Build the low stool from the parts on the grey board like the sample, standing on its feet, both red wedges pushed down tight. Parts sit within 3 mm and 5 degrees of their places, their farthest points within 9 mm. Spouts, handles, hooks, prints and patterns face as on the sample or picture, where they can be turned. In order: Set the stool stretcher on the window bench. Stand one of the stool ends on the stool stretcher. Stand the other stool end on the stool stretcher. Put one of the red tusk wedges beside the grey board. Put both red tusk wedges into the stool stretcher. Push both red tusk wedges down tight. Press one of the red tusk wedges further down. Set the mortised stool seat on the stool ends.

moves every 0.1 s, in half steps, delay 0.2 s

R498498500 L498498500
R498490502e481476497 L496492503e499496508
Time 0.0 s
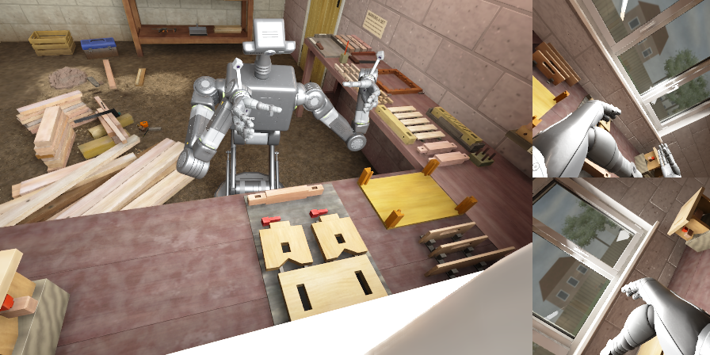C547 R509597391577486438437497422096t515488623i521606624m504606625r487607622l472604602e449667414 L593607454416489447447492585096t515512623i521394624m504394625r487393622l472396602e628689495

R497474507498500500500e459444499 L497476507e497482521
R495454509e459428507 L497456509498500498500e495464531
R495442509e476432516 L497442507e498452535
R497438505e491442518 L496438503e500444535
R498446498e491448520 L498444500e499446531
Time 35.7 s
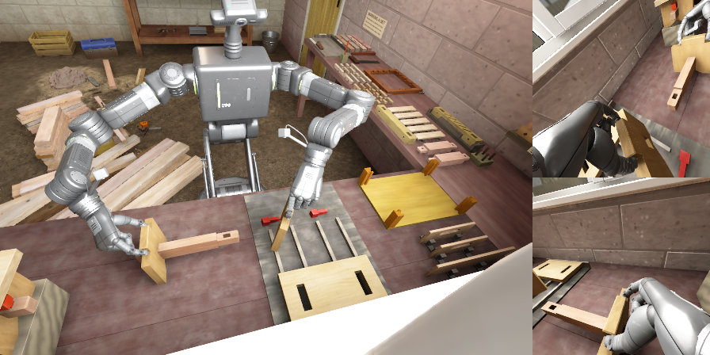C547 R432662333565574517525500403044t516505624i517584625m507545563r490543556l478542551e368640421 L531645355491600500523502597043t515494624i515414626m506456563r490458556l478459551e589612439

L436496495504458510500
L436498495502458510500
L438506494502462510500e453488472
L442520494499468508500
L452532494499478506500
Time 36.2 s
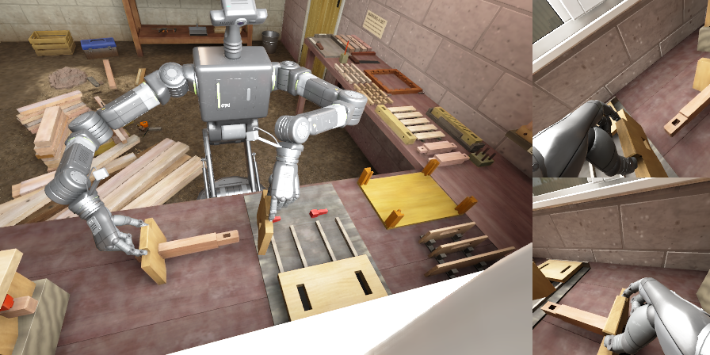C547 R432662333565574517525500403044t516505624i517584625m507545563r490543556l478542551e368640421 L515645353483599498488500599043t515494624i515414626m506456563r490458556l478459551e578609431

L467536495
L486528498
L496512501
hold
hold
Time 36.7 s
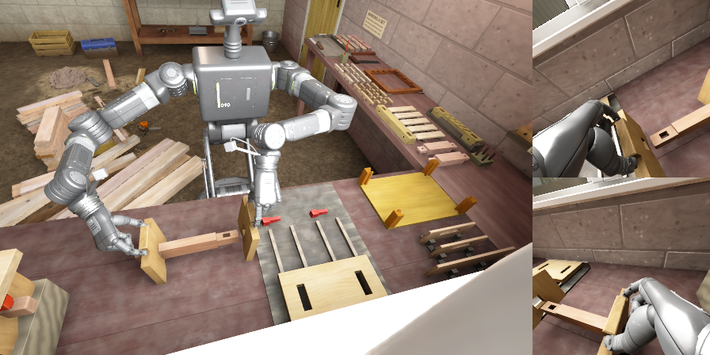C547 R432662333565574517525500403044t516505624i517584625m507545563r490543556l478542551e368640421 L506653352480598495476500597043t515494624i515414626m506456563r490458556l478459551e572612428

hold
hold
hold
L503496504
Rt494528497 Lt503481499m500499499r500499500
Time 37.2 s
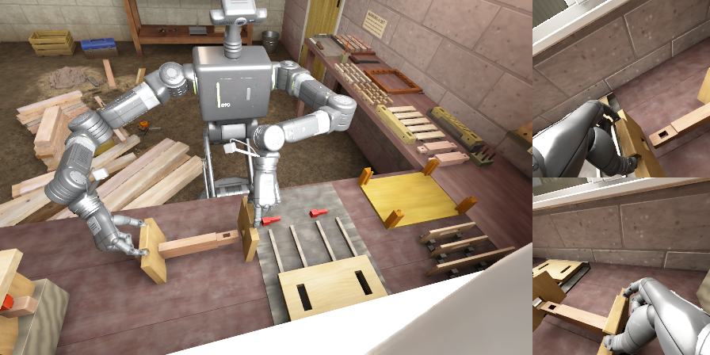C547 R432662333565574517525500403044t516505624i517584625m507545563r490543556l478542551e368640421 L506653352480598495476500597043t515494624i515414626m506456563r490458556l478459551e572612428

hold
L502496502
hold
hold
L496506499500500498500t501473497i501527496
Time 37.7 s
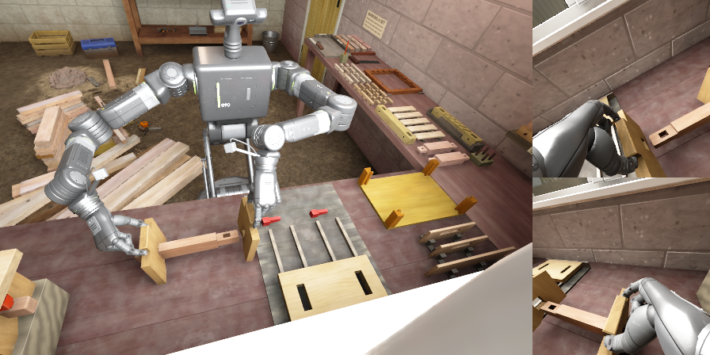C547 R432662333565574517525500403044t517505624i517584625m507545563r490543556l478542551e368640421 L506653352480598495476500597044t516494625i515414626m506455563r490457556l478459551e572612428

L488518498499500494500t501471497i502528496
L486526498499500494500t501471496i502529495
L488524498499500496500
L496514499500500498500
L498506502i504528496
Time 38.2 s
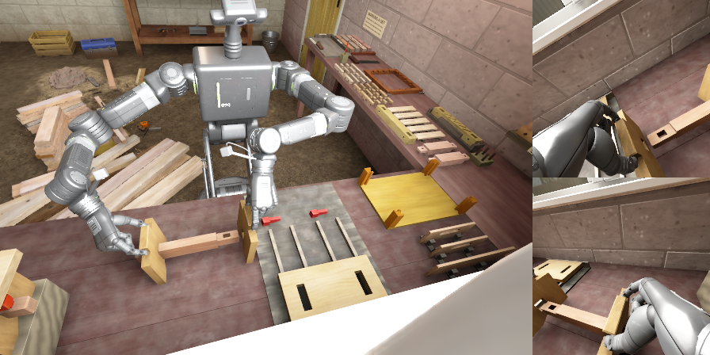C547 R432662333565574517525500403044t517505624i517584625m507545563r490543556l478542551e368640421 L504656351483598495476501597043t516493625i514415625m506455563r490457556l478459551e569613426

hold
hold
hold
L498498500498504500500
L496498499498508502500
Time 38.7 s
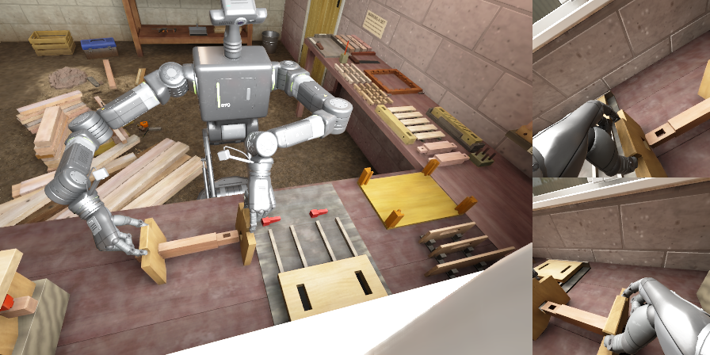C547 R432662333565574517525500403044t517505624i517584625m507545563r490543556l478542551e368640421 L504658351484599495476501597043t516493625i515415625m506455563r490457556l478459551e569614426

L494498499
L492498499500504502500
L490498500
Rt495528497 L490496500
L492492499
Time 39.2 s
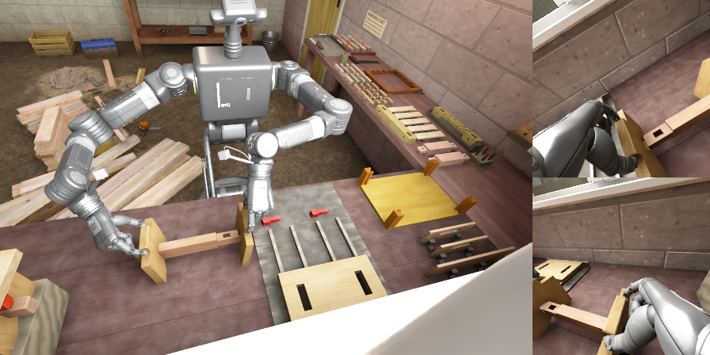C547 R432662333565574517525500403044t517505624i517584625m507545563r490543556l478542551e368640421 L502659351483598495480501598043t516493624i515415625m506455563r490457556l478459551e568615426

L490492500
L488492498
L486494498
L488496498
L489498498
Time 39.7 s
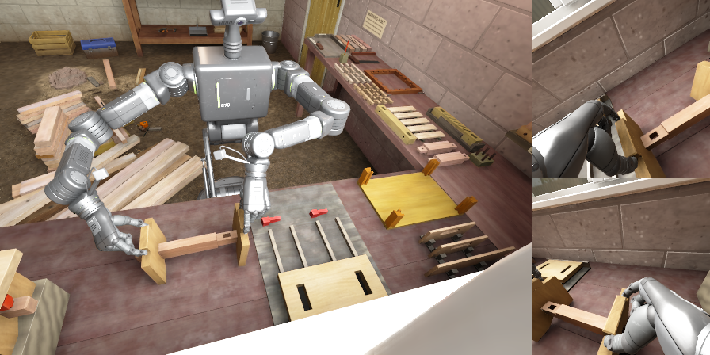C547 R432662333565574517525500403044t517505624i517584625m507545563r490543556l478542551e368640421 L499658350483598495480501598043t516493624i515415625m506455563r490457556l478459551e566614425

L492498499
hold
hold
hold
R507514505499498504500 L489498498500498502500e489494496
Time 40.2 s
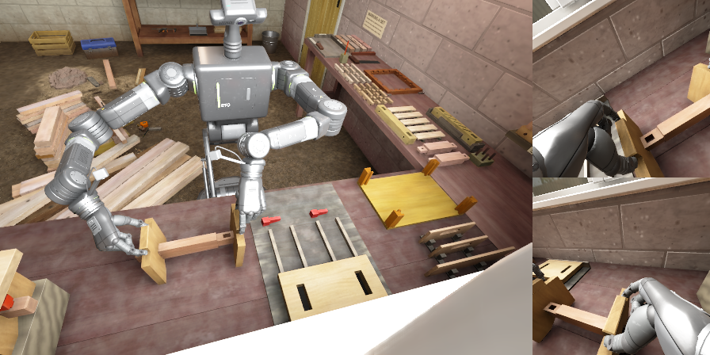C547 R432662333565574517525500403044t517505624i517584625m507545563r490543556l478542551e368640421 L497658350483598495480501598043t516493624i515415625m506455563r490457556l478459551e564615424

R511514506499498508500 L479500495498496502500
R515514508498498512500 L466502494498496502500
R518514509496498513500 L464502492500496502500
R518514509496498513500 L464502492
R515514508498500511500 L466502494
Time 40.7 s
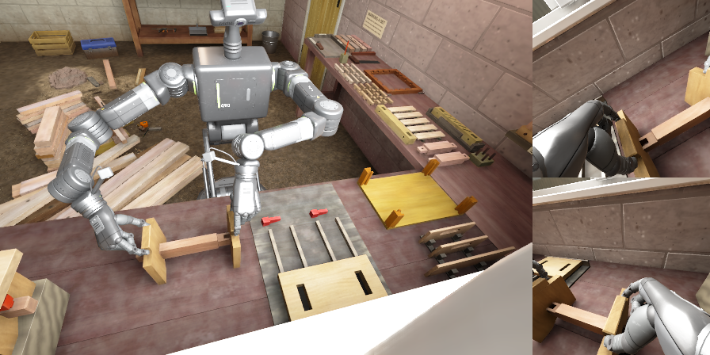C547 R434662333561578516525500403044t517505624i517584625m507545563r490543556l478542551e368639420 L491659348482598495478501597043t516493624i515415625m506455563r490457556l478459551e559614422

R509514507499500508500 L471500495
L477498496
R503506506 L485500496
R503500506 L492504499
R503498504
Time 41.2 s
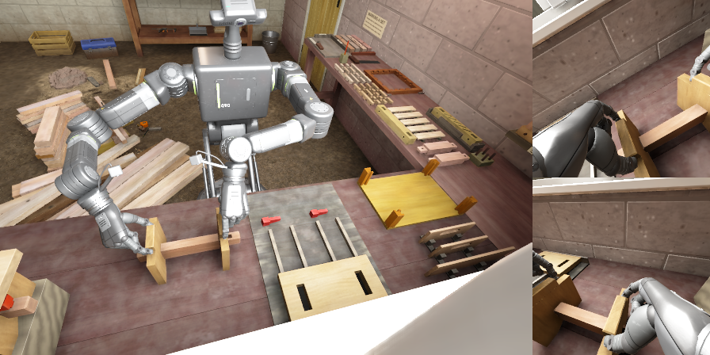C547 R435662334557581515525500403044t516505624i517584625m507545563r490543556l478542551e368639420 L484660346482598495477501597043t515493624i515415625m506455563r490457556l478459551e552615420

Rt498528497
hold
R501500504
hold
Rt499514500i500487499 L501502504t500485499i501515499
Rt500499500i500499500 Lt500499500i500500501
Ri500501500 Lt500501500i500499500
Rt500499500i501501500 Lt500502500i500499500
